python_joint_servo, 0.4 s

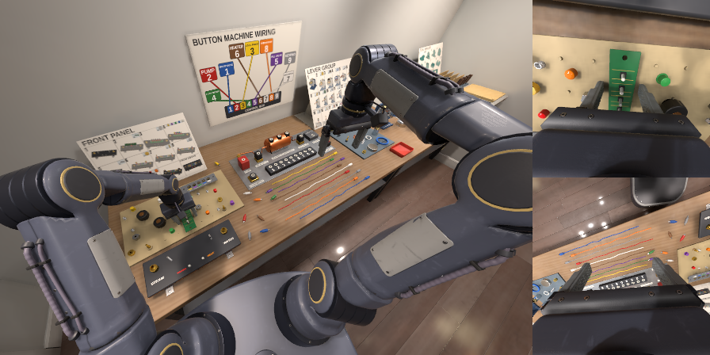R joints 25 2 19 82 -20 93 -8, 381 -367 355, 0 0 -100, 0 100 0, 110. L joints -11 46 -13 96 -17 41 30, 500 183 24, 0 0 -100, -25 97 0, 62. Torso joints 494. Base. Camera 47 -25 704, 62 -20 -76, -31 -95 0
right.servo_j([0.439, 0.033, 0.326, 1.433, -0.358, 1.632, -0.144])
right.gripper.move(0.110)
left.servo_j([-0.198, 0.802, -0.222, 1.667, -0.298, 0.716, 0.523])
left.gripper.move(0.062)
torso.move(0.494)
base.move(0.000, 0.000, 0.000)

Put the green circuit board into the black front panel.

left.servo_j([-0.199, 0.801, -0.222, 1.667, -0.298, 0.719, 0.523])
left.gripper.move(0.022)
base.move(0.000, 0.000, -0.001)
